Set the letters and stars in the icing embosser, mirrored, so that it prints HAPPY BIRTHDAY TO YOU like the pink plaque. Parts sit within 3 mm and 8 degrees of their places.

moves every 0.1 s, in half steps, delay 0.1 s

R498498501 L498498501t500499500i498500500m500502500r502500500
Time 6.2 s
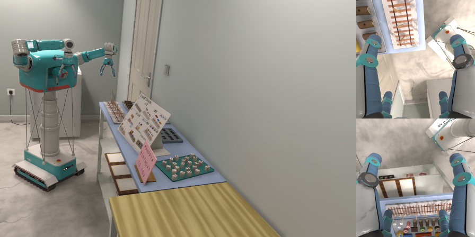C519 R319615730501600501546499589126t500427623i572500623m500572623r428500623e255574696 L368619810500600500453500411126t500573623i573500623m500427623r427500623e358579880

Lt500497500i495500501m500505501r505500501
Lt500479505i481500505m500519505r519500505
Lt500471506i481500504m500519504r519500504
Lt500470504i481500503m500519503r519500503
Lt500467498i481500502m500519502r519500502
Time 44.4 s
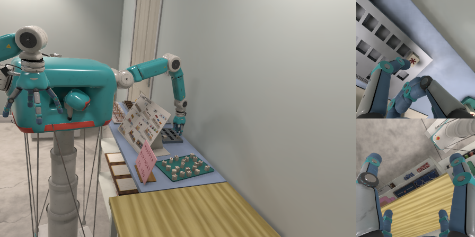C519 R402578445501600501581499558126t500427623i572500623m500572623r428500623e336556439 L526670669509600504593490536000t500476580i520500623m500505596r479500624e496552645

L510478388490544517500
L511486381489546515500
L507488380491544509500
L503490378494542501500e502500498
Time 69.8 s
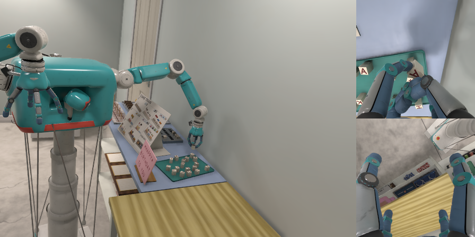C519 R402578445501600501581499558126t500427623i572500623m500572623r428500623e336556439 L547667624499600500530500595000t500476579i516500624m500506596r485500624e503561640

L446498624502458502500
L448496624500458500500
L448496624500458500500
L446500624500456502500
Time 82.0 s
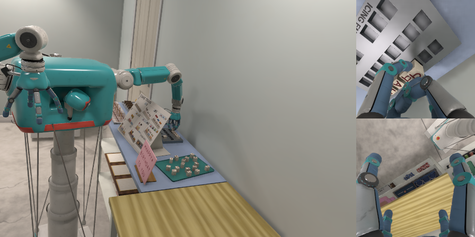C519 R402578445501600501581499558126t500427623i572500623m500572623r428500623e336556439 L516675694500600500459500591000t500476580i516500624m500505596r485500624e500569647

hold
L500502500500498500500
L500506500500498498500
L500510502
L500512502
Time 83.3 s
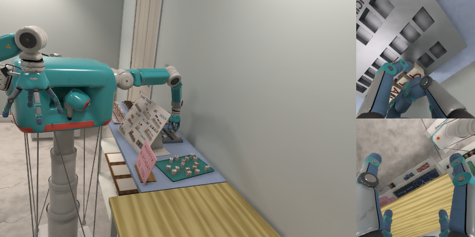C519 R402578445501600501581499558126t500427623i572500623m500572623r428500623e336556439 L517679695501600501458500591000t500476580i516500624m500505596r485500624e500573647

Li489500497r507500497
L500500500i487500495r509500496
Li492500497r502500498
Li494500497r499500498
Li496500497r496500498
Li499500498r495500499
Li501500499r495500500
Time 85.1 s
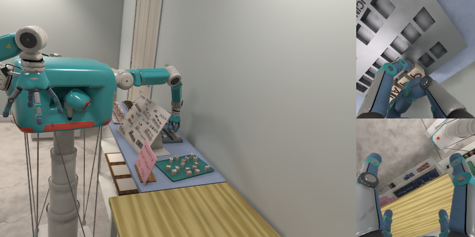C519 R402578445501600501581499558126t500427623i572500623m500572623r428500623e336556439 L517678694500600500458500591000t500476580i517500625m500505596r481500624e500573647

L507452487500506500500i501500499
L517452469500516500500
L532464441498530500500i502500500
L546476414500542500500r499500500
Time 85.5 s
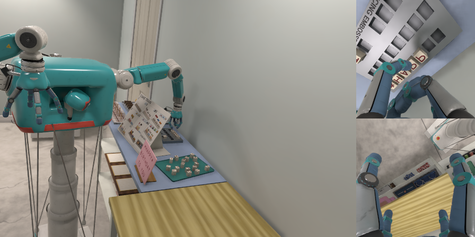C519 R402578445501600501581499558126t500427623i572500623m500572623r428500623e336556439 L519669689501600500466500594000t500476580i518500624m500505596r481500624e499563646

L554486396500548500500
L556494391500550500500i501500499r499500499
L552498390500552500500
L550498388500554502500
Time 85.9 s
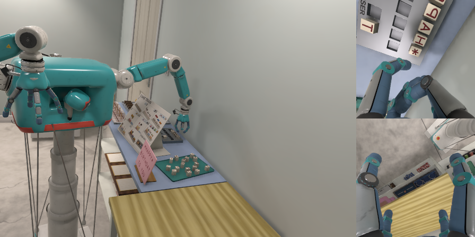C519 R402578445501600501581499558126t500427623i572500623m500572623r428500623e336556439 L531667666501600500502500600000t500476579i519500623m500505596r480500623e497554645

L546498388500554502500i501500500
L543500385500554500500
L539500383500552500500
L535502385500552500500
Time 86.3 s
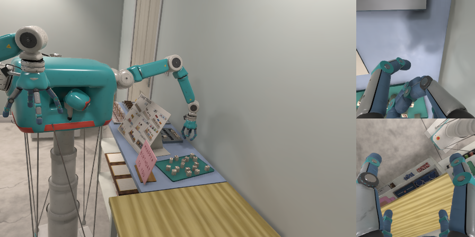C519 R402578445501600501581499558126t500427623i572500623m500572623r428500623e336556439 L541667641500600500542500591000t500476580i520500623m500505596r480500623e499554643

L530506392500548500500
L523508404500542500500
L514510435500528500500
L507514469500516500500
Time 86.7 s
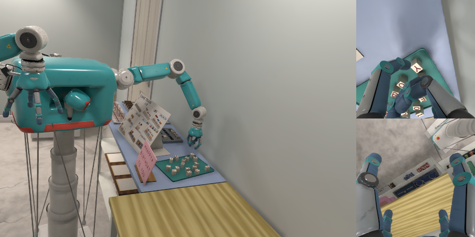C519 R402578445501600501581499558126t500427623i572500623m500572623r428500623e336556439 L547669618500600500570500572000t500476579i520500623m500505596r480500623e503561639

L501520488
L498522498
L500514502
L500504502
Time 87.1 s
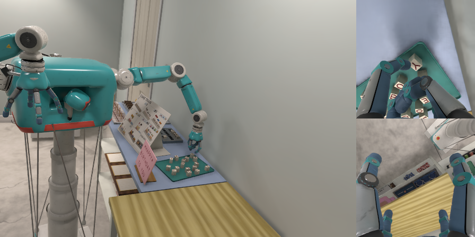C519 R402578445501600501581499558126t500427623i572500623m500572623r428500623e336556439 L548673615500600500573500569000t500476580i520500623m500505596r480500623e505565637

hold
hold
L498510502
L496522502
L496526500
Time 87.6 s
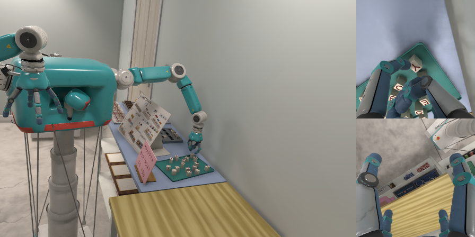C519 R402578445501600501581499558126t500427623i572500623m500572623r428500623e336556439 L548675616500600500573500569000t500476580i520500623m500505596r480500623e506567637

L498522500
L500512502
hold
hold
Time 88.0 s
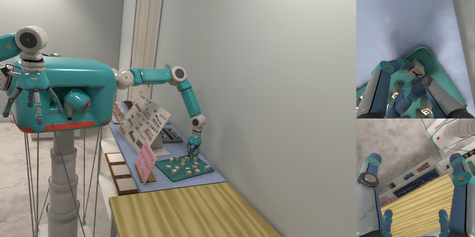C519 R402578445501600501581499558126t500427623i572500623m500572623r428500623e336556439 L548680615500600500573500569000t500476580i520500623m500505596r480500623e507570636

hold
Li494500500r507500500
hold
hold
Li495500500r505500500
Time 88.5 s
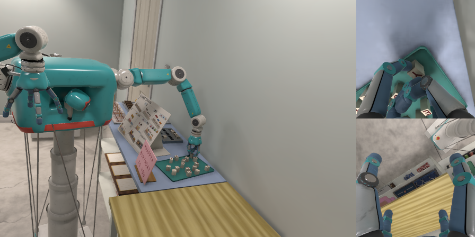C519 R402578445501600501581499558126t500427623i572500623m500572623r428500623e336556439 L548679615500600500573500569000t500476580i517500624m500505596r484500624e507570636

Li493500499r507500499
Li490500497r509500497
Li488500495r511500495
Li486500493r513500493
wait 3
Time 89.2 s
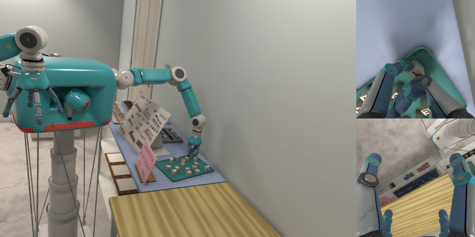C519 R402578445501600501581499558126t500427623i572500623m500572623r428500623e336556439 L548679615500600500573500569000t500476580i515500624m500505596r485500624e507570636

L500478500
L500458500
L498450502
L495452508500496500500
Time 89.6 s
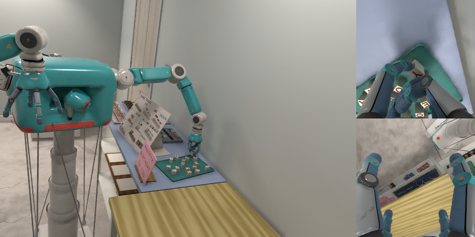C519 R402578445501600501581499558126t500427623i572500623m500572623r428500623e336556439 L548674615500600500573500569000t500476579i515500624m500505596r485500624e506567637

L489462527500488500500
L479474552500478500500
L466486583500466500500
L458494607500456500500
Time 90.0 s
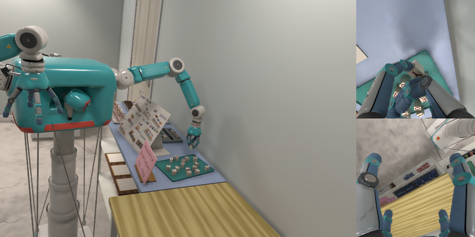C519 R402578445501600501581499558126t500427623i572500623m500572623r428500623e336556439 L544667624500600500564500577000t500476580i515500624m500505596r485500624e502559640

L453498618500452500500
L453498618500452500500
L455496618500450500500
L453496618502450500500
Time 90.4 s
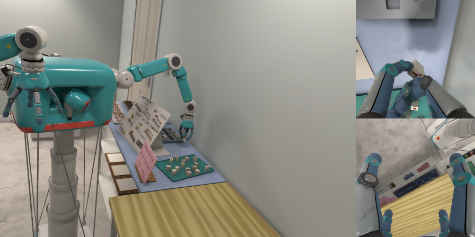C519 R402578445501600501581499558126t500427623i572500623m500572623r428500623e336556439 L534667649500600500532500595000t500476580i515500624m500505596r485500624e498552643

L453498618500450500500
L453498618500450500500
L451500616500450500500
L453502614500450500500
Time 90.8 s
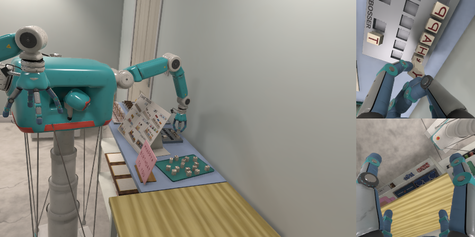C519 R402578445501600501581499558126t500427623i572500623m500572623r428500623e336556439 L524667675500600500494500600000t500476579i515500624m500506596r485500624e496553645

L458506607500454500500
L463510593500460500500
L474516564500472498500
L485518533500484498500
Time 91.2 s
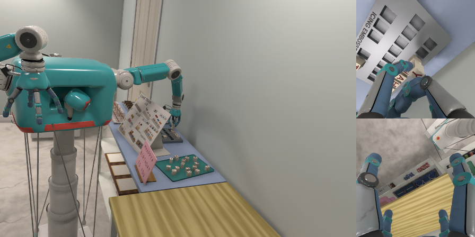C519 R402578445501600501581499558126t500427623i572500623m500572623r428500623e336556439 L515669697499600500463499593000t500476580i515500624m500505596r485500624e498564647

L493522513
L498526504
L500518500
hold
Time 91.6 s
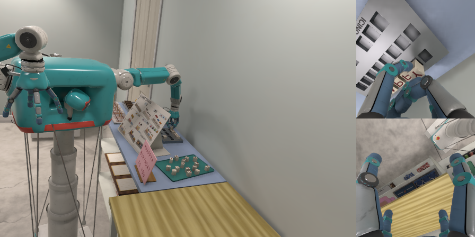C519 R402578445501600501581499558126t500427623i572500623m500572623r428500623e336556439 L514674700500600500459500591000t500476579i515500624m500505596r485500624e499572649

hold
hold
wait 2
L500502500
L500506500498500500500
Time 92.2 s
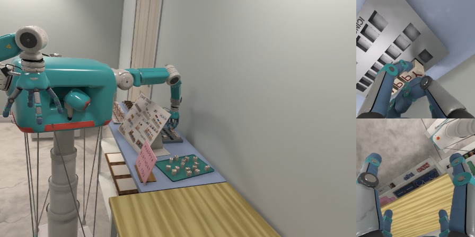C519 R402578445501600501581499558126t500427623i572500623m500572623r428500623e336556439 L514675700500600500459500591000t500476580i515500624m500505596r485500624e499572649

L500510500
L500512500
L500514500
L498516500
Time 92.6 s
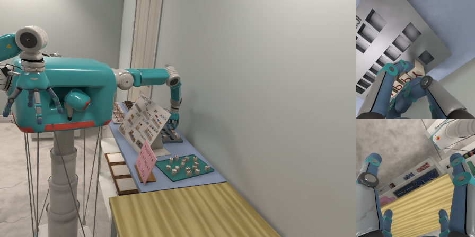C519 R402578445501600501581499558126t500427623i572500623m500572623r428500623e336556439 L514677700500600500459500591000t500476580i515500624m500505596r485500624e499575649

L498516500
L500512500
L500504500
L498500500i498500499r503500499
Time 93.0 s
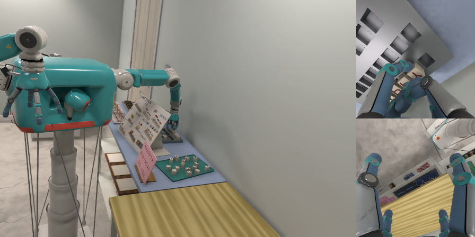C519 R401578445501600501581499558126t500427623i572500623m500572623r428500623e336556439 L514679700500600500459500591000t500476580i515500624m500505596r485500624e499577649

L500500500i497500498r504500499
L500500500i495500497r507500498
Li492500496r509500497
Li490500495r511500495
Li497500497r504500498
Li500500498r501500498
Li503500498r497500498
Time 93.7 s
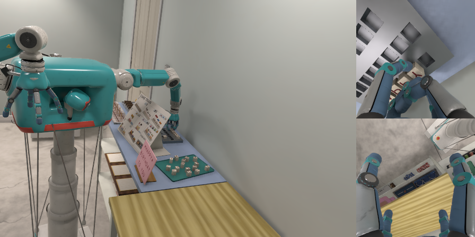C519 R402578445501600501581499558126t500427623i572500623m500572623r428500623e336556439 L514679700500600500459500591000t500476579i516500623m500505596r485500624e499577649

L498498500i505500499r494500499
Li507500501r493500500
Li503500502r495500502
Li500500502r499500501
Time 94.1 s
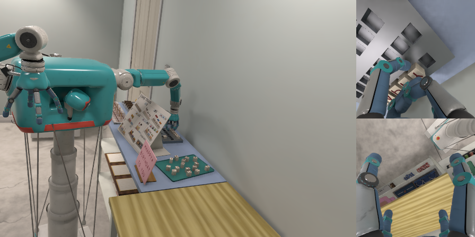C519 R402578445501600501581499558126t500427623i572500623m500572623r428500623e336556439 L514679700500600500459500591000t500476580i520500622m500505596r480500623e499577649

Lr502500501
Li498500500r503500500
Lr502500499
hold
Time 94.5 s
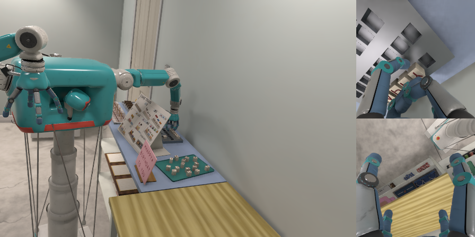C519 R402578445501600501581499558126t500427623i572500623m500572623r428500623e336556439 L514679700500600500459500591000t500476580i521500624m500505596r479500624e499577649

hold
L500480500
L500460498
L505452486
L513454467
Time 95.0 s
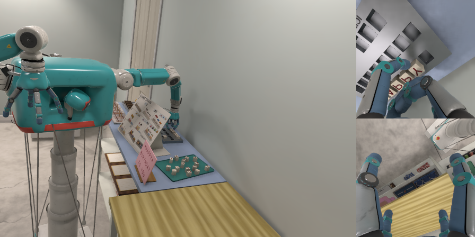C519 R402578445501600501581499558126t500427623i572500623m500572623r428500623e336556439 L514675700500600500459500591000t500476580i520500624m500505596r480500623e499573649

L528464434500504500500
L539476407500506500500
L544486392500506500500
L547494386500508500500
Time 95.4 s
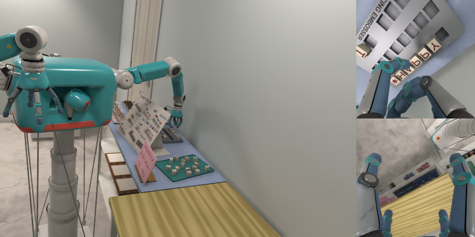C519 R402578445501600501581499558126t500427623i572500623m500572623r428500623e336556439 L520667686500600500461500592000t500476580i520500624m500505596r480500623e498558646

L549498384500508500500
L549500382500506500500
L547498382500506500500
L545498384500506500500
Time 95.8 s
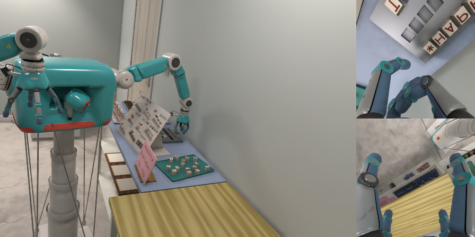C519 R402578445501600501581499558126t500427623i572500623m500572623r428500623e336556439 L530667660500600500466500594000t500476579i520500624m500505596r480500623e497552644

L547498384500506500500
L547500384500508500500
L547500384500508500500
L547502386500506500500
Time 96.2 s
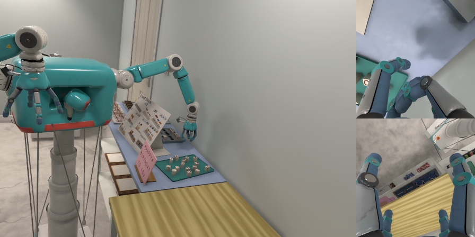C519 R402578445501600501581499558126t500427623i572500623m500572623r428500623e336556439 L541667634500600500472500596000t500476580i520500624m500505596r480500623e500555642

L544504394500504500500
L539508407500504500500
L524512436500504500500
L511514467
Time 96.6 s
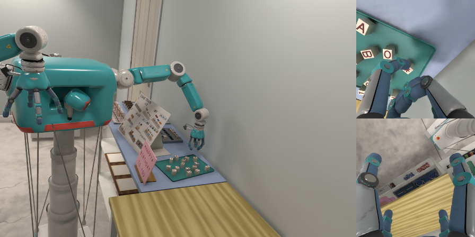C519 R402578445501600501581499558126t500427623i572500623m500572623r428500623e336556439 L551668610500600500476499597000t500476580i520500624m500505596r480500623e505566638

L503518488
L500522500
L500514502
hold
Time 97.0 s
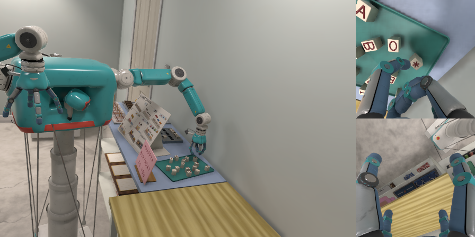C519 R402578445501600501581499558126t500427623i572500623m500572623r428500623e336556439 L552673606500600501477499597000t500476580i520500624m500505596r480500623e507571635

L498498502
hold
hold
hold
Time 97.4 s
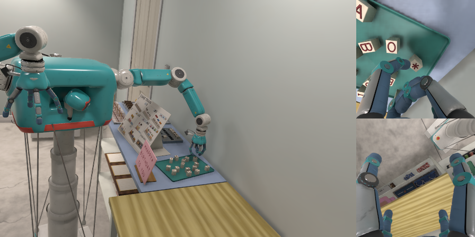C519 R402578445501600501581499558126t500427623i572500623m500572623r428500623e336556439 L552673606500600500477499597000t500476580i520500624m500505596r480500623e507572635

L498510500498502500500
L498522500
L498526500
L500522502
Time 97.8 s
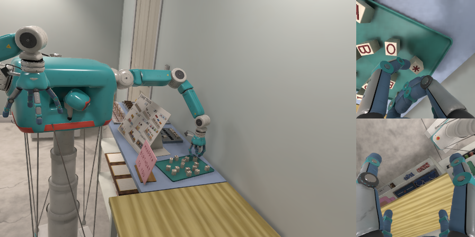C519 R402578445501600501581499558126t500427623i572500623m500572623r428500623e336556439 L552676606500600500478500597000t500476579i520500624m500505596r480500623e508574635

L498512500
hold
hold
L500498502
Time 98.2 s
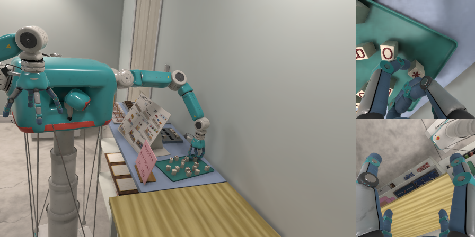C519 R402578445501600501581499558126t500427623i572500623m500572623r428500623e336556439 L552680606500600500477500597000t500476580i520500624m500505596r480500623e508576634

Li493500500r506500500
hold
hold
Li495500499r505500500
Li493500498r507500499
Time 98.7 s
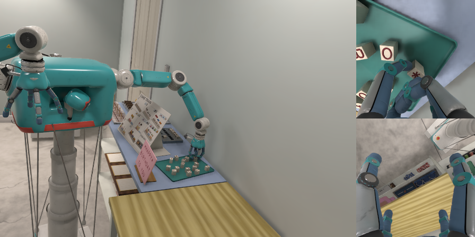C519 R402578445501600501581499558126t500427623i572500623m500572623r428500623e336556439 L552680606500600500477500597000t500476579i516500624m500505596r484500624e508576634

Li491500496r510500498
Li489500494r512500496
Li488500494r514500494
Li487500493
hold
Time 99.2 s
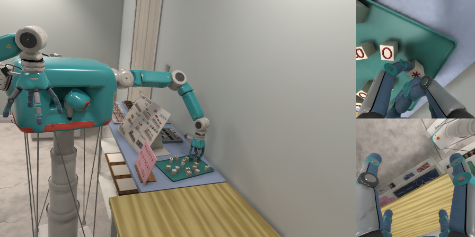C519 R402578445501600501581499558126t500427623i572500623m500572623r428500623e336556439 L552679606500600500477500597000t500476580i516500624m500505596r485500625e508576634

hold
L500478500
L500458500
L500450502
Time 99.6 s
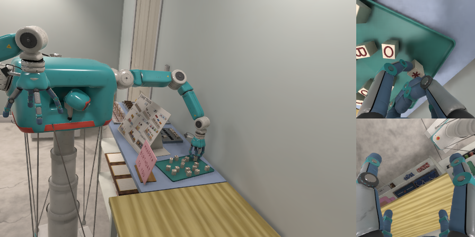C519 R402578445501600501581499558126t500427623i572500623m500572623r428500623e336556439 L552677606500600500477500597000t500476579i515500624m500505596r485500625e508575635

L495452508
L487462529500498500500
L477474554
L466486585500496500500
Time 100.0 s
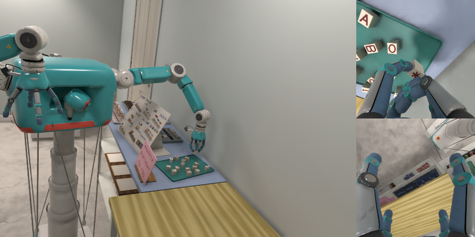C519 R402578445501600501581499558126t500427623i572500623m500572623r428500623e336556439 L550668610500600500477500597000t500476580i515500624m500505596r485500625e505567637

L456494608500494498500
L451498620500494498500
L451498622500494500500
L453498622500492500500
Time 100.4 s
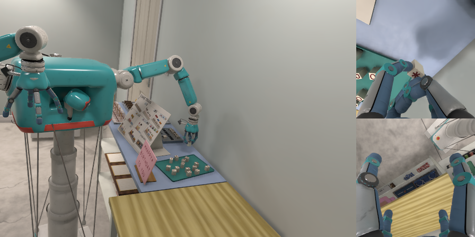C519 R402578445501600501581499558126t500427623i572500623m500572623r428500623e336556439 L541667633501600500473500596000t500476580i515500624m500505596r485500625e500556642

L453498620500492500500
L451496620502494500500
L451496620502494500500
L451498620500494500500
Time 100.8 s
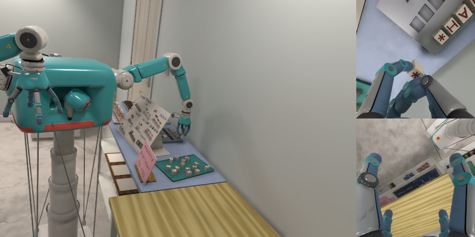C519 R402578445501600501581499558126t500427623i572500623m500572623r428500623e336556439 L530667660501600501467500594000t500476579i515500624m500505596r485500625e497551643

L451500620500494500500
L451502620500494498500
L451502618500494498500
L456506608500494498500
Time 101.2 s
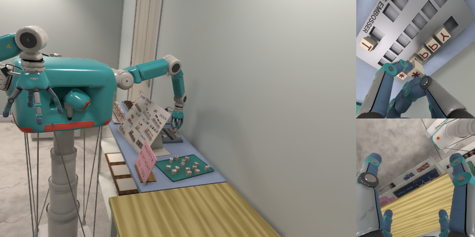C519 R402578445501600501581499558126t500427623i572500623m500572623r428500623e336556439 L519667687502600501462500592000t500476580i515500624m500505596r485500625e497556646

L461510595500494498500
L472514566
L485518535
L495524514
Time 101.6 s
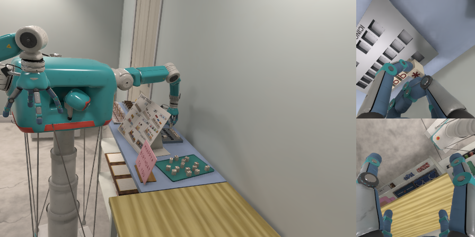C519 R402578445501600501581499558126t500427623i572500623m500572623r428500623e336556439 L512670704503600501459500591000t500476579i515500624m500505596r485500625e497569650

L498526502e504532500
L500516500e504520496
hold
hold
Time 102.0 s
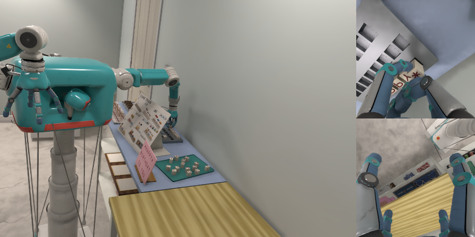C519 R402578445501600501581499558126t500427623i572500623m500572623r428500623e336556439 L512675705503600501459500591000t500476580i515500624m500505596r485500625e497576650

hold
L498502500500498496500
L498506500501498492500
L498508502501500492500
L498512500500500496500
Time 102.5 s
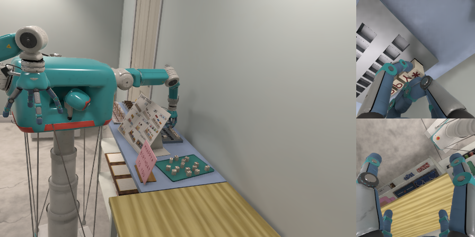C519 R402578445501600501581499558126t500427623i572500623m500572623r428500623e336556439 L512676705506600502458501591000t500476580i515500624m500505596r485500625e497575651

L498514500
L500516500
L500516500
L498512500
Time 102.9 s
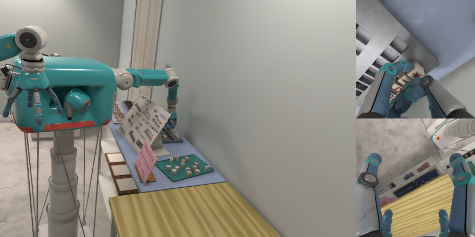C519 R402578445501600501581499558126t500427623i572500623m500572623r428500623e336556439 L512678705507600502458501591000t500476579i515500623m500505596r485500625e497578651

L498504500
L498498500i498500500r503500498
Li497500500r502500497
Li495500500
